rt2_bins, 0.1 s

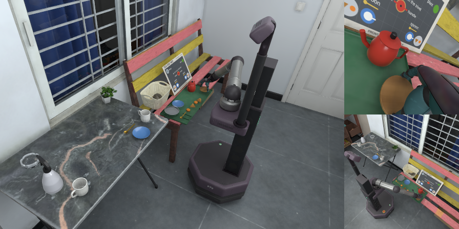R 424 -548 544, 0 0 -100, 87 -50 0, 90, tips 15 -5 124, 24 99 126, 6 99 125, -10 43 56, -22 42 51. Base. Camera -159 1415 1771, 33 -71 -62, -88 -47 7

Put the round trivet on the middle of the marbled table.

0 128 129 139 128 128 128 56 128 128 128 128 128 128 128 128 128 128 128 128 128 128 128 128 128 128
